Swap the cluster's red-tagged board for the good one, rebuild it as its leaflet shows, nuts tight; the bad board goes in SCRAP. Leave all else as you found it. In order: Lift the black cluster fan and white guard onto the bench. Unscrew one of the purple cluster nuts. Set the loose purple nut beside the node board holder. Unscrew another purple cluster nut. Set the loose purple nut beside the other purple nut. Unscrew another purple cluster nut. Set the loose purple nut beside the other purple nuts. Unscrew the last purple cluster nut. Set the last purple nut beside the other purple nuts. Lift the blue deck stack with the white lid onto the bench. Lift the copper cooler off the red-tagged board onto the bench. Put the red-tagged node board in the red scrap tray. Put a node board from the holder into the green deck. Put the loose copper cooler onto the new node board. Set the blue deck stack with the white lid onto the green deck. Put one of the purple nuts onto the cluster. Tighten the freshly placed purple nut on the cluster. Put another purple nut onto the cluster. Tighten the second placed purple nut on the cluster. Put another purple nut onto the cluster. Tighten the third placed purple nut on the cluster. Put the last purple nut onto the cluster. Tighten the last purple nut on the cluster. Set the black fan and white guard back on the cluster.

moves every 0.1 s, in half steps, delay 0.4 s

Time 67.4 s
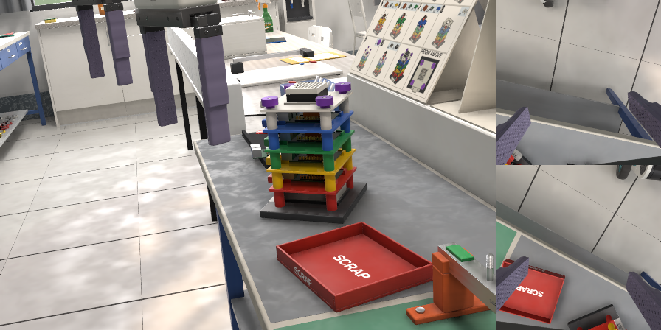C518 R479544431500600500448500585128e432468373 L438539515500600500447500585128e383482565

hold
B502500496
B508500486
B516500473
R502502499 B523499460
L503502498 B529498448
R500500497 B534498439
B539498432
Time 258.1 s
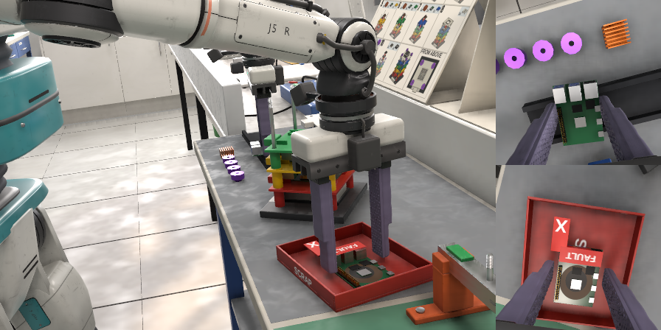C518 R526588425500600500593500538064e464500388 L503587552500600500493500600055e448503600

R512388456e490452487 L518410427501518502500
R515386456e491450494 L519406426500518500500
R512394456e492456499 L517412425498520501500
R511400462e498460507 L519416421498520501500
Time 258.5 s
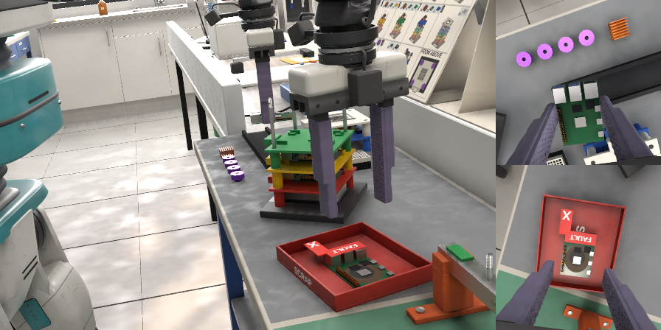C518 R527568421501600500593499538064e462490385 L504568543500600500501500600055e451498598

R510424470e500470510 L521434412500520500500
R506452481 L524454402499520498500
R503478490 L525480399499520498500
L526498398499518498500
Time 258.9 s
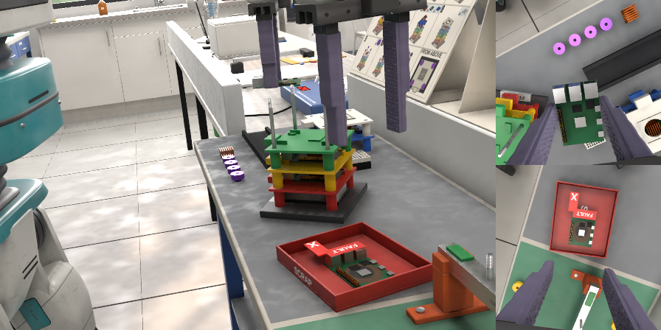C518 R530543412500600500593499538064e460479383 L508548526500600500516500599055e461490587

L524508402499516498500
R502500499 L522510409499516498500
L517508430499514498500
L513504453500508497500
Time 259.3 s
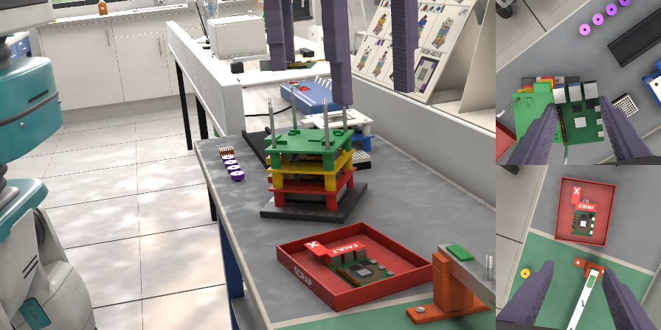C518 R531534408500600500593500538064e460475384 L513540505499600500531500595055e471485569

L506502478499504498500e501494482
hold
hold
hold
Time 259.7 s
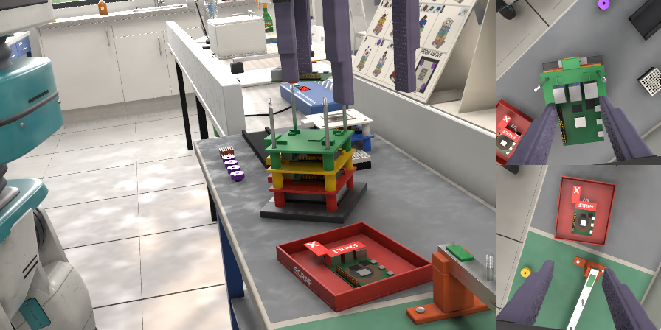C518 R531534408500600500593500538064e460475384 L517542487499600500541500591055e476485550

L501514502
L502528503502498499500
L501538502
L498542501
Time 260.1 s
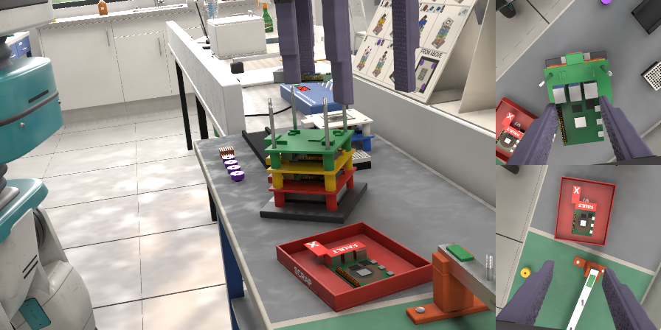C518 R531534408500600500593500538064e460475384 L517542486500600500542500591055e476484548

L498548501
L501548502
L500548500
L500544500
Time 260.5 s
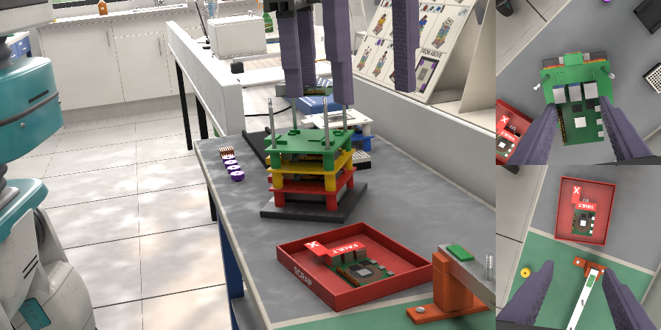C518 R531534408500600500593500538064e460475384 L517548486500600500541500591055e476487548

L500536500
L500526500
L500514500
hold
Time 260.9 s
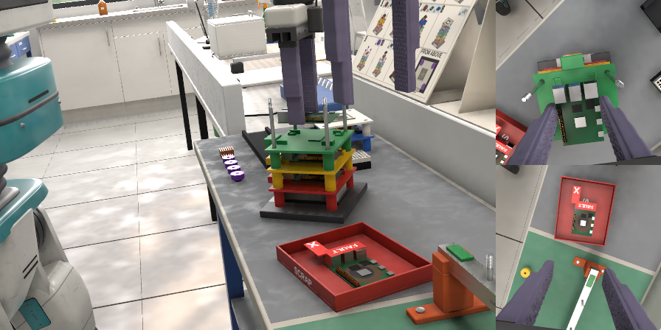C518 R531534408500600500593500538064e460475384 L517559486500600500541499591055e476493549

hold
hold
L500502500
L499506498498500501500e502498496
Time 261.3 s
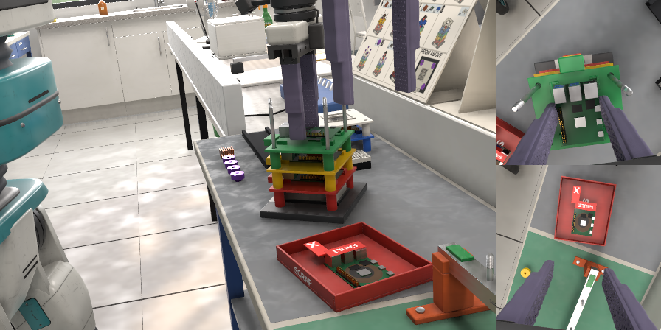C518 R531534408500600500593500538064e460475384 L517563486501600500541499591055e476496549

L499510498e502500496
L500510500e502498499
Le500502503
hold
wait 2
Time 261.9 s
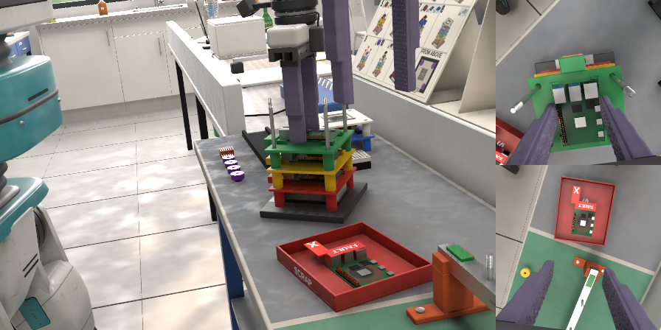C518 R531534408500600500593500538064e460474384 L517565486500600500541500591055e476496549

L500502500500500500514
L500502500500500500511
hold
hold
hold
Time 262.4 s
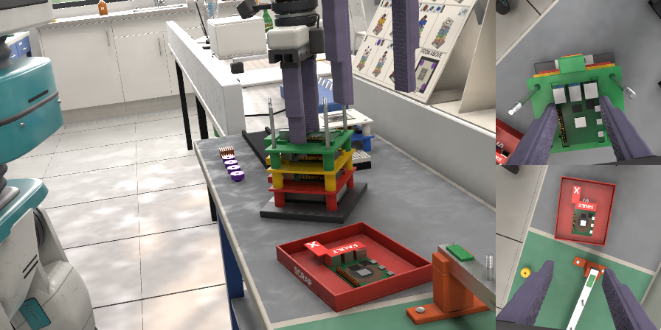C518 R531534408500600500593500538064e460475384 L517565486500600500541500591055e476496549

hold
L500494500
L500474500
L502452499
L500432500
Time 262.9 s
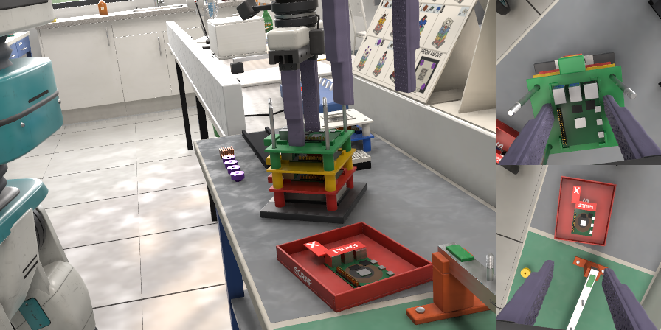C518 R531534408500600500593500538064e460475384 L517566486500600500541500591066e476496549

L497420500
L498416504
L494422515501504502500
L475448551501516502500e488472554
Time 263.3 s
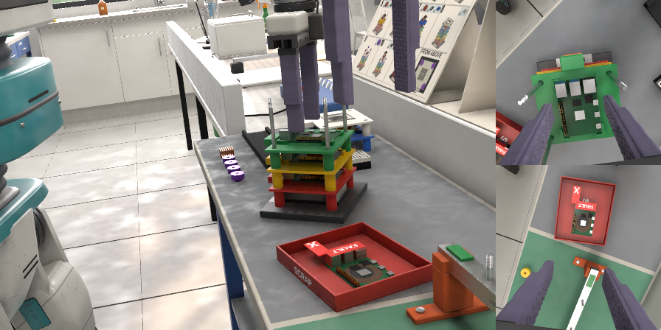C518 R531534408500600500593500538064e460475384 L518558486500600500541500591066e476494549

L456476588500528500500e477484600
L450496610500534500500
L447510612501536502500
R500500500 L447528607501538502500
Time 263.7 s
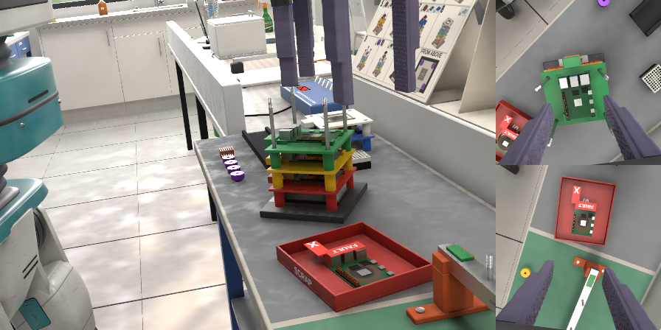C518 R531534408500600500593500538064e460475384 L516541489500600500543500590066e476486550

L449546603501538502500
L451560599501536502500
L453566595501534502500
L455566593501534502500
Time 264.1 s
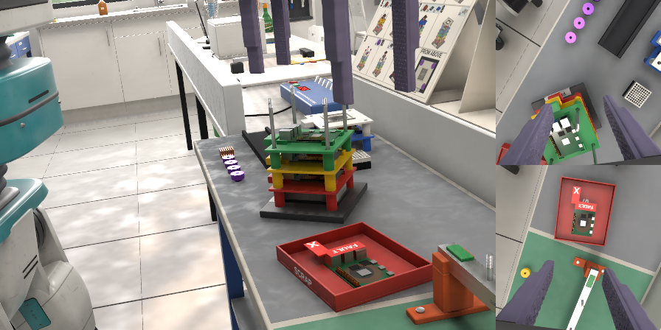C518 R531534408500600500593500538064e460475384 L506541512501600500565500576066e469485573

L455566593501536502500e423518567
L454566592501536502500e418514561
L454566592501534502500e417514552
L457562587501532502500
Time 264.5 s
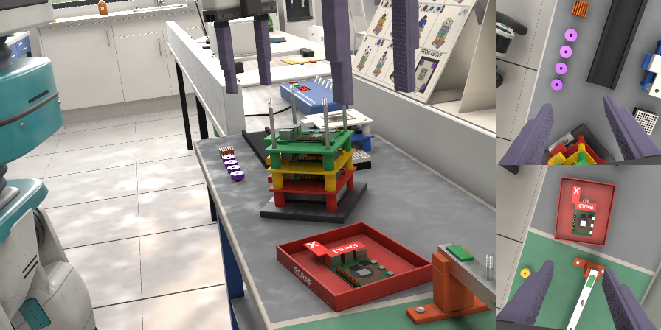C518 R531534408500600500593500538064e460475384 L496554533501600500583499556066e456492594

L461556579500528500500
L471542559500522500500
L482526539500514500500
L492512519500508500500
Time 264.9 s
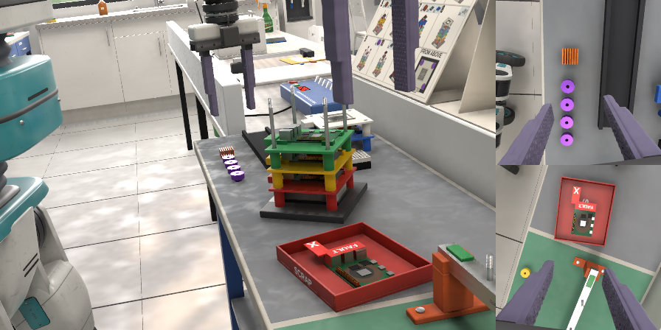C518 R531534408500600500593500538064e460474384 L486568554500600500595500532066e438496608

hold
hold
hold
L500510500502498499472
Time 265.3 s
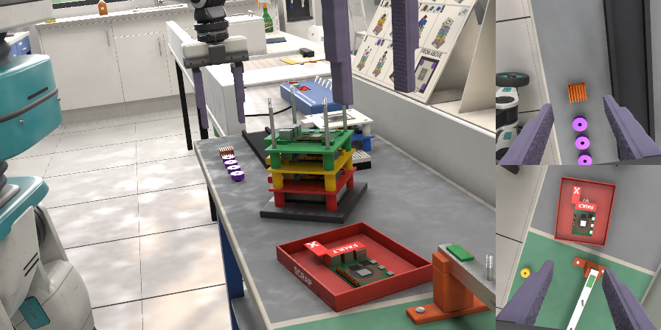C518 R531534408500600500593500538064e460474384 L481576565500600500598500518066e425497614

L500522500
L500534500501500502500
L501542502
L502546499
L500542500
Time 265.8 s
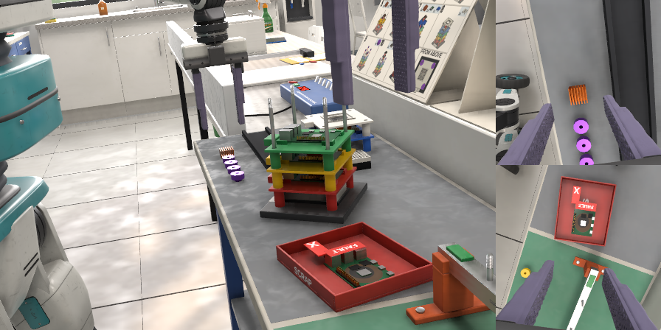C518 R531534408500600500593500538064e460474384 L480577565500600500598500518066e424497614

L499532498499500498500
L500522500
L500512500
hold
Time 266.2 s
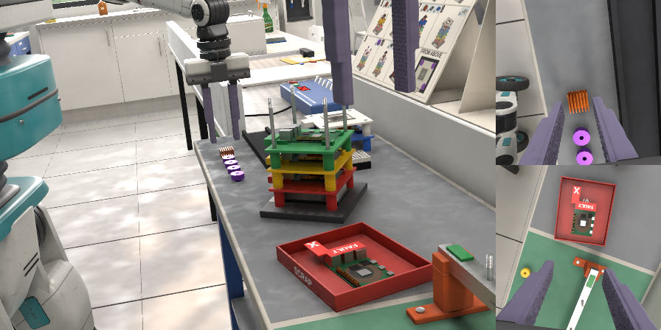C518 R531534408500600500593500538064e460474384 L481586565499600501598500518038e427499613

hold
hold
L501500502500500500462
hold
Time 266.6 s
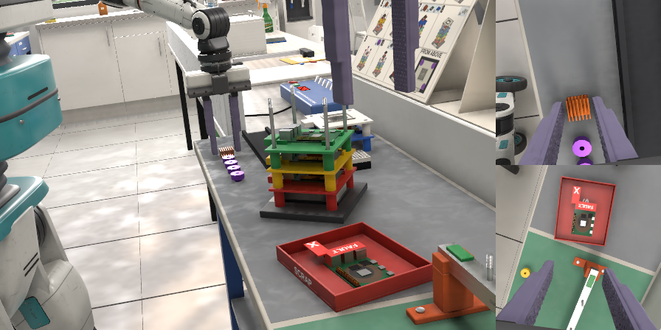C518 R531534408500600500593500538064e460474384 L480591565500600500598500518038e427501613

hold
hold
hold
hold
L500486497
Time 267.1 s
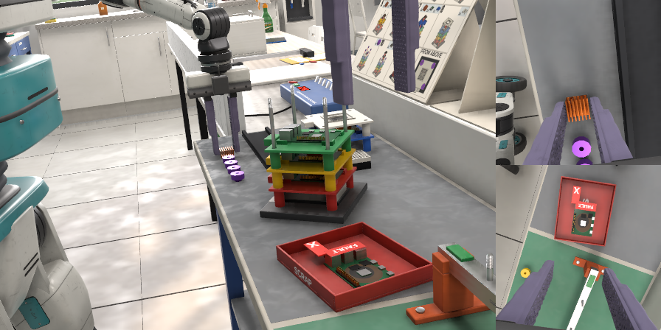C518 R531534408500600500593500538064e460474384 L481591565500600500598500518028e427501613

L502464496500498500500
L510440483500492500500
L520426457500484500500
L534420435501478502500
L543422420501472502500e580492460
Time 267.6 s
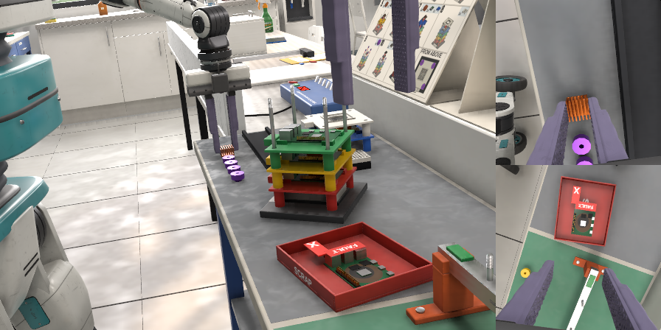C518 R531534408500600500593500538064e460474384 L481589565500600500598500518027e427501613

L545424414500470500500e586488451
L545426414500470500500e584484445
L545426414500470500500e580478440
L545426414499468498500
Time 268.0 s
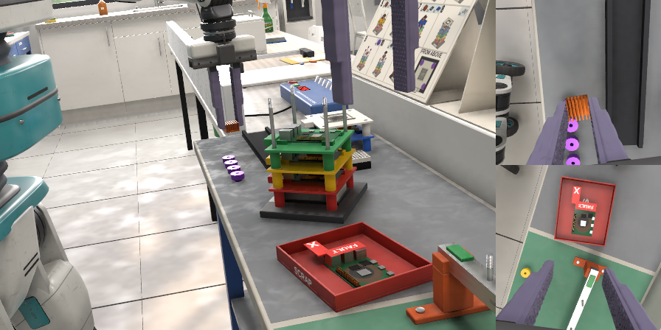C518 R531534408500600500593500538064e460474384 L486573554500600500595500531027e433499610

L545426414499468498500
L547426413498470501500
L547434410500470500500
L549448406499468498500
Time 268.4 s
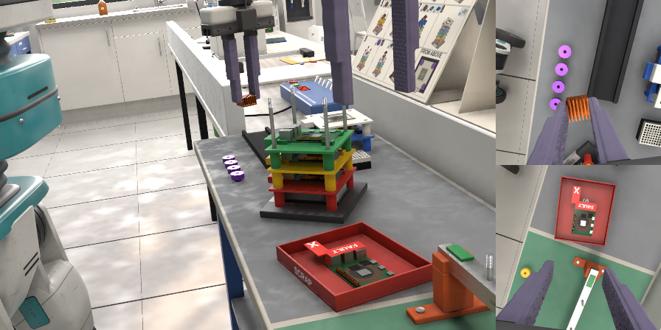C518 R531534408500600500593500538064e460474384 L496556535500600501585500552027e451495598

L551466405499466498500
L551488405499468498500e540482400
L551504405500470497500e530486400
L551510407500470497500
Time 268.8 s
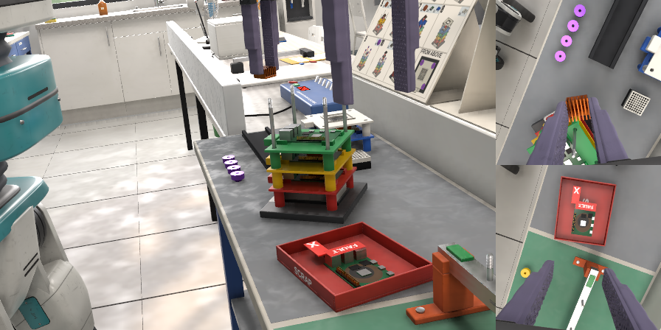C518 R531534408500600500593500538064e460474384 L506541516499600501571500571027e466489580

L543510423499476498500
L532508446498482497500
L520506470499490496500
L509504488
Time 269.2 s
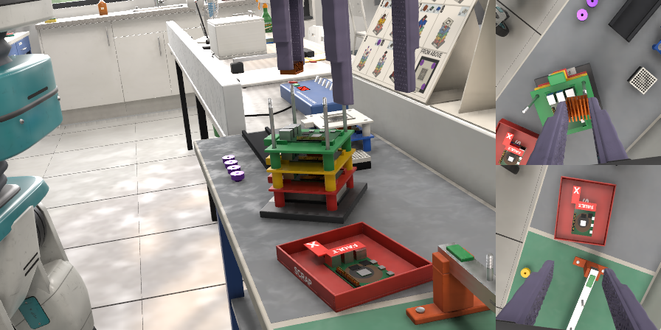C518 R531534408500600500593500538064e460474384 L516539494499600501551500586027e474485558

hold
hold
hold
L500518503
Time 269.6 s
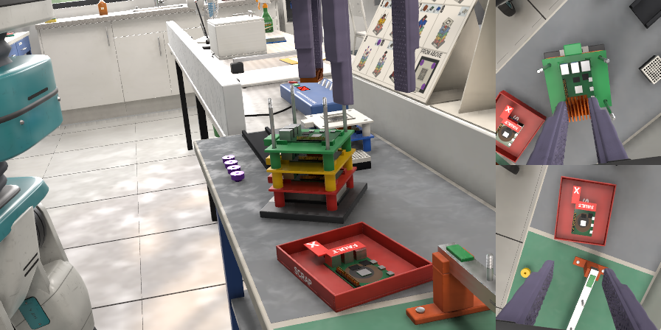C518 R531534408500600500593500538064e460474384 L522540484500600500541500591027e476485542

L498536504
L500548503
L500552500
L500556500
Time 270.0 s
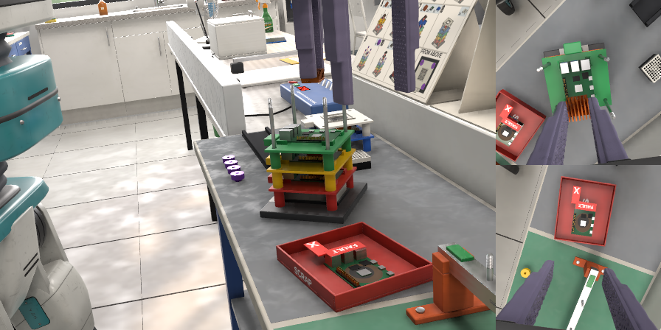C518 R531534408500600500593500538064e460474384 L522541484500600500541500591027e476485542

L500554500e499520506
L500546500
L500536500
L500526500
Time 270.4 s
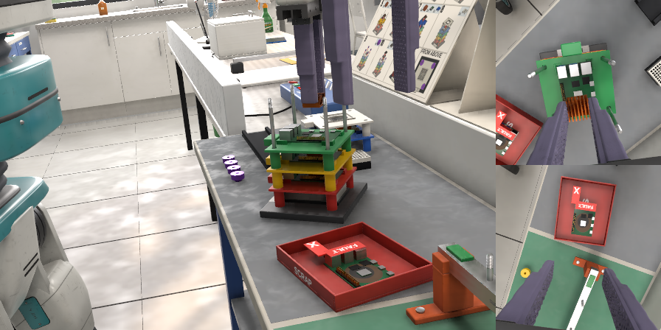C518 R531534408500600500593500538064e460474384 L522551484500600500541500591027e476490543

L500516500
hold
hold
L500504500
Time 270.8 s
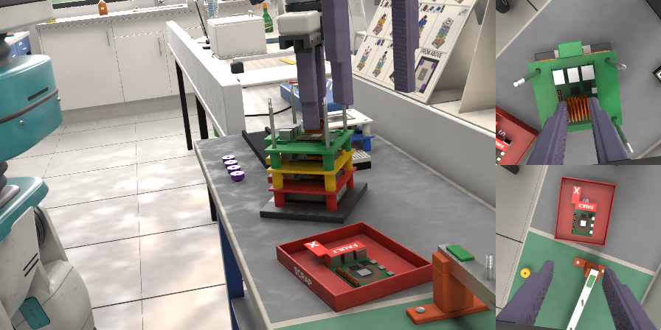C518 R531534408500600500593500538064e460474384 L522561484500600500541500591027e476494544

hold
hold
L500502500
L500500500
L500496500
hold
L501496502
L500496500
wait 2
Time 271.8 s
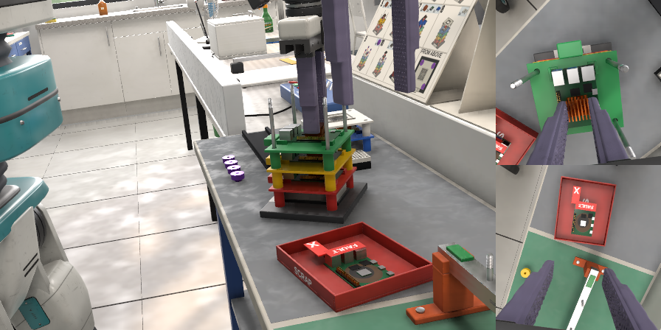C518 R531534408500600500593500538064e460474384 L522562484500600500541500591027e476495544

L500502500
L500504500
hold
hold
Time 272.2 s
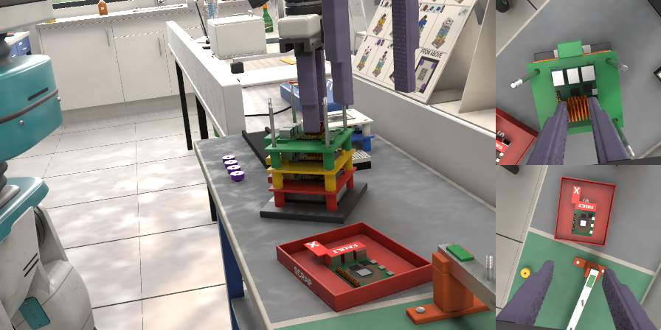C518 R531534408500600500593500538064e460474384 L522561484500600500541500591027e476495544

L500500500500500500540
L500500500500500500540
L500500500500500500540
L500500500500500500540
L500500500500500500540
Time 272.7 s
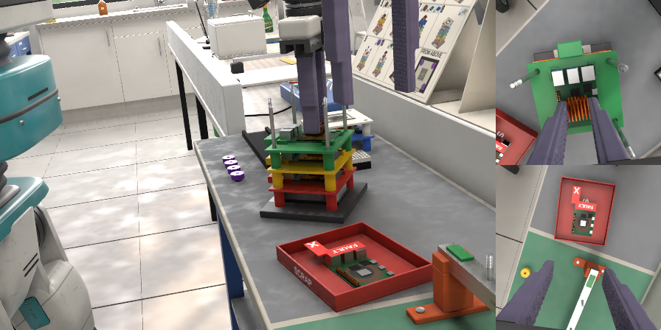C518 R531534408500600500593500538064e460474384 L522562484500600500541500591027e476495544

L500500500500500500540
L500500500500500500540
L500500500500500500538
hold
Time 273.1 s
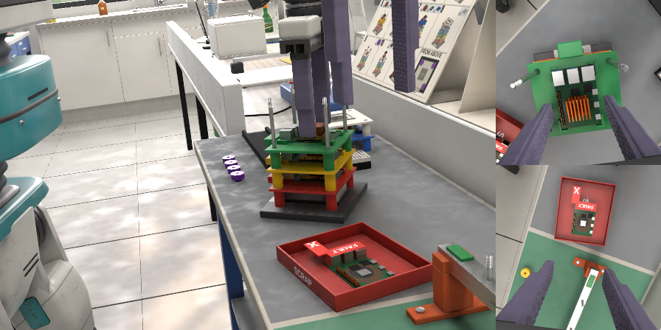C518 R531534408500600500593500538064e460474384 L522562484500600500541500591067e476495544

hold
L500496500
L500478500
L500454500
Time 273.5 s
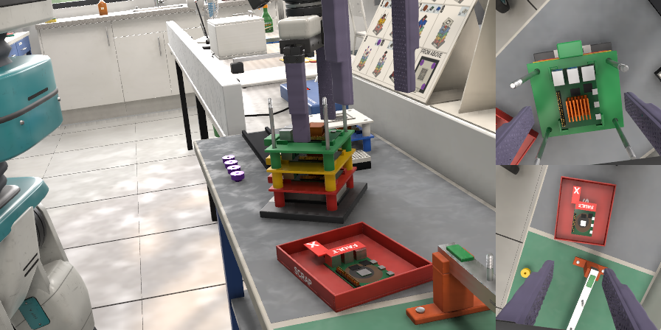C518 R531534408500600500593500538064e460474384 L522562484500600500541500591128e476495544

L500434500
L501422504
L503428520500496500500
L510440543500492500500
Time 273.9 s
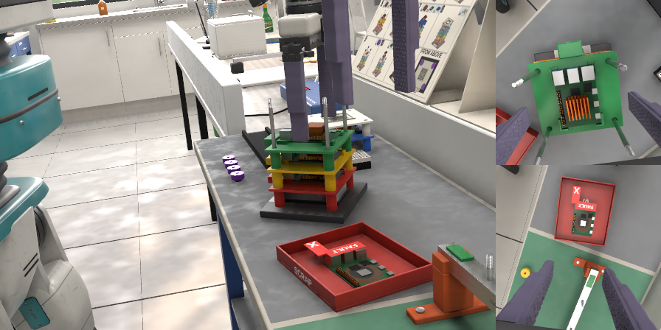C518 R531534408500600500593500538064e460474384 L522560484500600500541500591128e476495544

L517464577500484500500e492478553
L525484604500478500500e488488571
L526496615500476503500e485498571
L525502616500476503500
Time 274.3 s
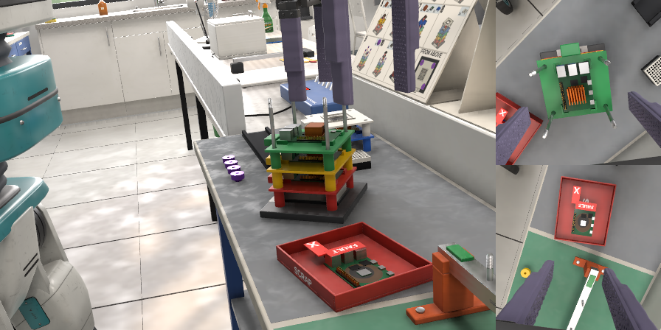C518 R531534408500600500593500538064e460474384 L522545486500600500540500592128e476488545

L526516615500476500500
L525532611502476499500
L525548606502476499500
L523560600500476500500
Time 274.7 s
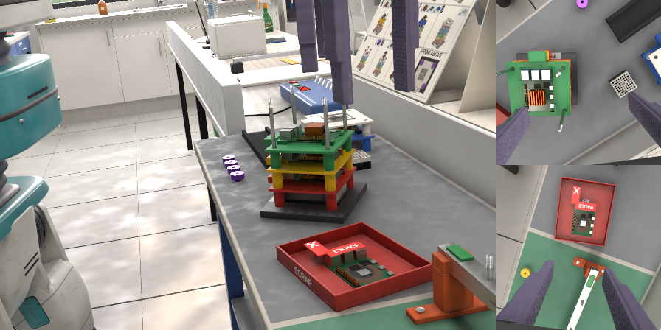C518 R531534408500600500593500538064e460474384 L527539506500600500526500596128e474485558

L522568596501476502500e485522534
L522568593500476500500
L521562589502478499500
L518556581502480499500
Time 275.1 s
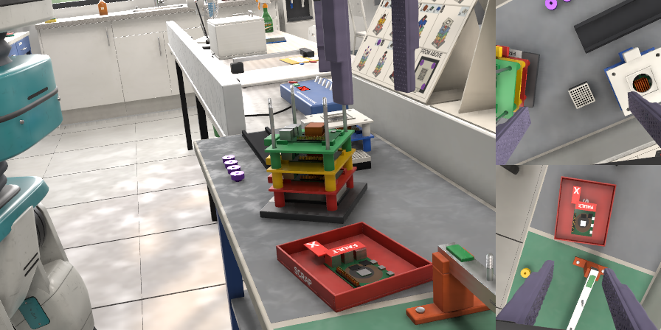C518 R531534408500600500593500538064e460474384 L533546531500600499508501600128e470489571

L514542559502484499500
L509528538502490499500
L506514518502496499500
L500504507
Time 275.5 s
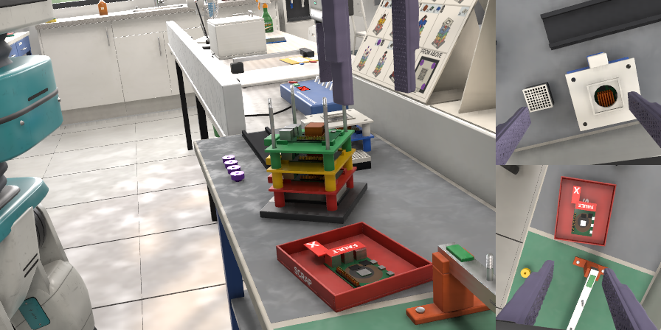C518 R531534408500600500593500538064e460474384 L538560551499600499491501600128e468494577

hold
hold
L502510499
L502524499
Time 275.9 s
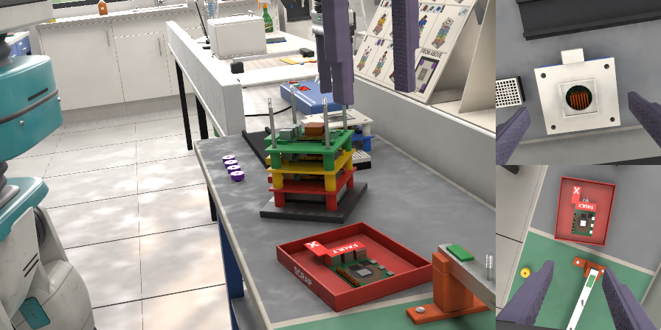C518 R531534408500600500593500538064e460474384 L540567561500600500482500598128e467498578

L500538497
L502546499
L500550500
L500548500
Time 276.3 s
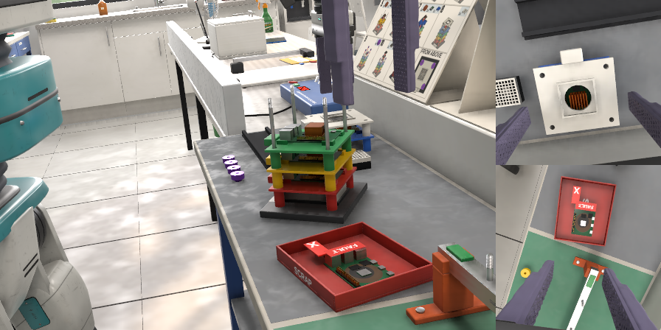C518 R531534408500600500593500538064e460474384 L540568561500600500482500598128e467498578

L500546500
L500544500
L500534500
L500524500
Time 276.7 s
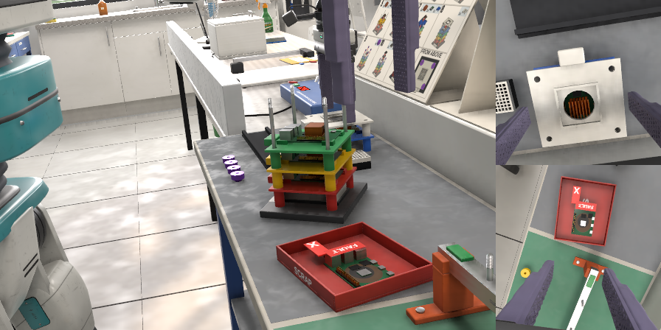C518 R531534408500600500593500538064e460474384 L540577560500600500482500598128e467502576

L500512500
L500504500
hold
hold
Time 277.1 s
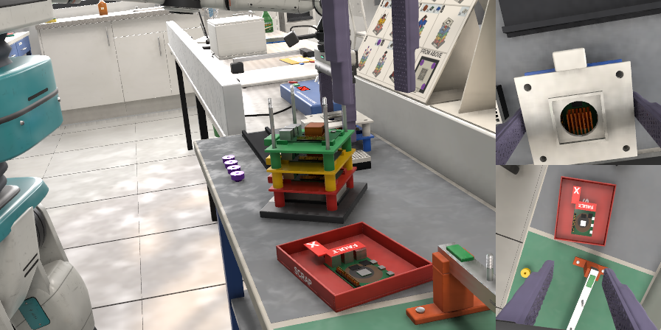C518 R531534408500600500593500538064e460474384 L540587560500600500482500598128e467507574

L500500500500500500460
L500500500500500500460
L500500500500500500460
hold
L500500500500500500460
L500500500500500500490
L500486500500500500490e501486504
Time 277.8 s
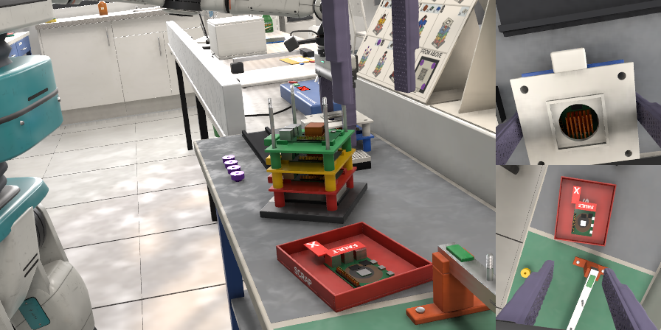C518 R531534408500600500593500538064e460474384 L540588560500600500482500598128e467508574

L500464500500500500490
L500434497
L498410491500502500500
L495398474498508501500
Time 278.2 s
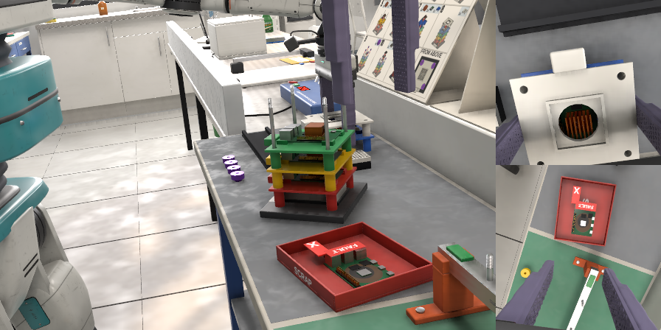C518 R531534408500600500593500538064e460474384 L540588560500600500482500598120e467508574

L489402448498514501500
L485408429500518500500e506456495
L482408419500520500500
L481410417498520501500
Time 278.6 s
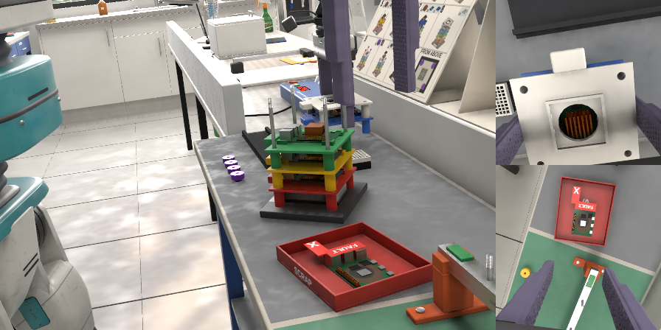C518 R531534408500600500593500538064e460474384 L540576560500600500483500599120e467501577

L482412416500520503500
L481418412501522502500
L479432406500522500500
L477454400500522500500e516474451
